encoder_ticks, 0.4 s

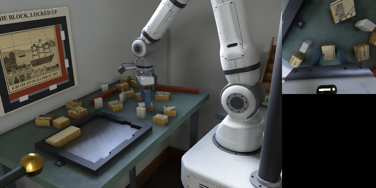R joints -4 10 132 0 39 -48, 424 28 28, 0 0 -100, 79 -62 0, 55. Torso joints 359. Base. Camera -201 803 461, 60 -71 -37, -78 -63 -4
1999,2160,3546,2047,2487,1507,55,359,0,0,2048

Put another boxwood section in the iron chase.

1999,2160,3547,2047,2486,1507,31,359,0,0,2048
